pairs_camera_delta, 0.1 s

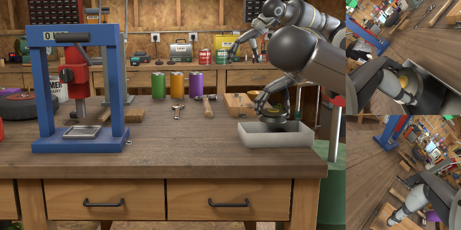R 256 -196 1288, 2 97 26, -100 1 4, 81, tips 13 -10 103, 18 89 104, 3 90 105, -11 90 102, -24 88 86. L 303 -12 1082, 2 96 26, 97 4 -23, 72, tips 12 2 105, 18 -82 106, 4 -82 105, -11 -80 102, -23 -80 90. Camera 368, -2 -97 -26

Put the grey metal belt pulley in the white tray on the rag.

R: position x=+0 y=+0 z=+0 | L: position x=+1 y=+11 z=+3 rotation rx=-0.1 ry=+0.0 rz=+0.0 grip=-15 thumb thumb_x=+1 thumb_y=-49 thumb_z=-7 index index_x=-1 index_y=+25 index_z=+1 middle middle_x=+1 middle_y=+18 middle_z=-2 ring ring_x=+1 ring_y=+10 ring_z=+0 little little_x=+0 little_y=-1 little_z=+0
